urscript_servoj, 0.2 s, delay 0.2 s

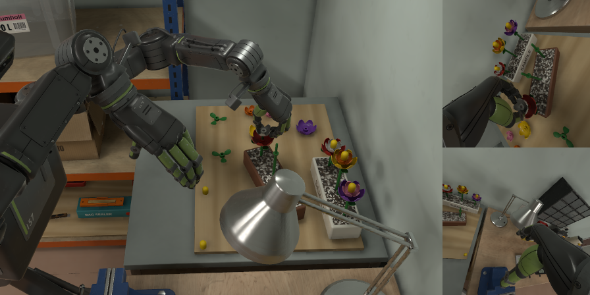R joints 146 20 -95 91 -74 100 -98, 401 -50 396, 0 0 -100, 97 -25 0, 96, tips 15 -12 123, 21 106 124, 4 106 125, -13 107 122, -28 104 102. L joints 96 48 -77 83 74 -89 14, 565 315 162, -17 27 -95, -94 23 24, 22, tips 14 -27 125, 23 -65 126, 6 -62 126, -10 -42 61, -21 -40 55. Torso joints 379. Base. Camera 567 -610 998, -9 71 -70, 99 13 0
servoj([2.5563, 0.3528, -1.6539, 1.5931, -1.2923, 1.7428, -1.7061]) # right
rq_move(0) # right
set_thumb([0.015, -0.012, 0.123]) # right
set_index([0.021, 0.106, 0.124]) # right
set_middle([0.004, 0.106, 0.125]) # right
set_ring([-0.013, 0.107, 0.122]) # right
set_little([-0.028, 0.104, 0.102]) # right
servoj([1.6776, 0.8459, -1.3431, 1.4515, 1.2837, -1.5581, 0.2363]) # left
rq_move(196) # left
set_thumb([0.014, -0.027, 0.125]) # left
set_index([0.023, -0.065, 0.126]) # left
set_middle([0.006, -0.062, 0.126]) # left
set_ring([-0.010, -0.042, 0.061]) # left
set_little([-0.021, -0.040, 0.055]) # left
set_torso([0.379])
set_base([0.000, 0.000, 0.0000])

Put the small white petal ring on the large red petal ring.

servoj([1.6692, 0.8539, -1.3432, 1.4632, 1.2813, -1.5524, 0.2405]) # left
rq_move(236) # left
set_thumb([0.015, -0.032, 0.123]) # left
set_index([0.023, -0.063, 0.125]) # left
set_middle([0.006, -0.061, 0.125]) # left
set_ring([-0.010, -0.042, 0.060]) # left
set_base([0.000, 0.000, -0.0001])
